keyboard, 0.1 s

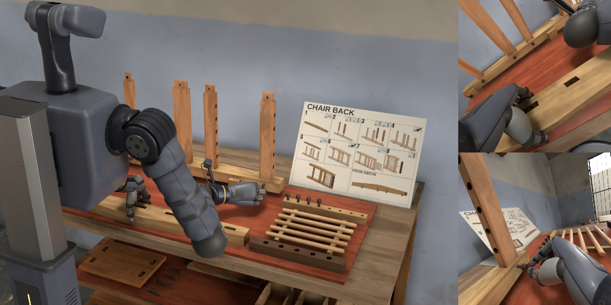R 89 941 1662, 52 47 72, 85 -34 -39, 0, tips 15 38 124, 17 55 126, 6 44 74, -10 40 66, -22 39 60. L -296 963 1566, 8 100 -4, -42 0 -91, 67, tips 15 -6 124, 21 -87 126, 4 -88 125, -12 -88 122, -28 -87 109. Base. Camera 1000, 0 43 90, 100 1 0

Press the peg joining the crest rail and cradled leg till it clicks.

R> d1 w2 thumb 0 1 0 L> x15
